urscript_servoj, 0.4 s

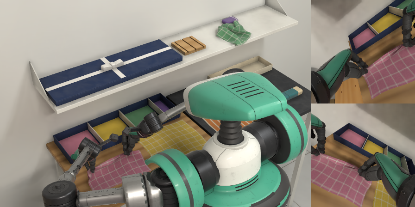R joints 97 17 -108 95 -132 58 -80, 528 77 838, -2 22 -97, 100 1 -2, 0, tips 15 42 125, 24 46 124, 5 52 126, -10 43 56, -22 42 51. L joints 89 67 -99 111 53 -49 60, 527 239 836, -4 -11 -99, -100 1 4, 0, tips 15 -38 125, 24 -49 125, 7 -49 126, -10 -42 56, -22 -42 51. Torso joints 229. Base. Camera -683 749 2119, 66 -44 -60, -55 -83 0
servoj([1.6978, 0.3017, -1.8909, 1.6644, -2.2989, 1.0133, -1.3999]) # right
rq_move(255) # right
set_thumb([0.015, 0.042, 0.125]) # right
set_index([0.024, 0.046, 0.124]) # right
set_middle([0.005, 0.052, 0.126]) # right
set_ring([-0.010, 0.043, 0.056]) # right
set_little([-0.022, 0.042, 0.051]) # right
servoj([1.5543, 1.1758, -1.7242, 1.9426, 0.9279, -0.8575, 1.0531]) # left
rq_move(255) # left
set_thumb([0.015, -0.038, 0.125]) # left
set_index([0.024, -0.049, 0.125]) # left
set_middle([0.007, -0.049, 0.126]) # left
set_ring([-0.010, -0.042, 0.056]) # left
set_little([-0.022, -0.042, 0.051]) # left
set_torso([0.229])
set_base([0.000, 0.000, 0.0000])

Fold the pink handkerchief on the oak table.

servoj([1.6299, 0.2255, -1.9085, 1.4208, -2.3026, 0.8854, -1.4924]) # right
set_thumb([0.016, 0.060, 0.117]) # right
set_index([0.021, 0.040, 0.121]) # right
set_middle([0.005, 0.042, 0.121]) # right
set_ring([-0.011, 0.042, 0.056]) # right
set_little([-0.021, 0.042, 0.051]) # right
servoj([1.4941, 1.0272, -1.7172, 1.7039, 0.9262, -0.7506, 1.0122]) # left
set_thumb([0.017, -0.059, 0.118]) # left
set_index([0.021, -0.039, 0.122]) # left
set_middle([0.005, -0.040, 0.121]) # left
set_ring([-0.011, -0.042, 0.056]) # left
set_little([-0.021, -0.041, 0.051]) # left
